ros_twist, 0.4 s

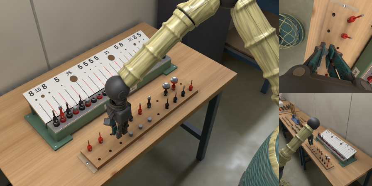R 675 5 98, 1 1 -100, 97 -25 0, 13. Base. Camera 219 600 1043, 37 -61 -70, -85 -53 0

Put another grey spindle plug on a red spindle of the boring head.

twist: {linear: {x: 0.144, y: -0.091, z: 0.155}, angular: {x: 0.00, y: 0.00, z: 0.00}}
gripper: {position: 0.000}
cmd_vel: {linear: {x: 0.000, y: 0.000}, angular: {z: 0.000}}
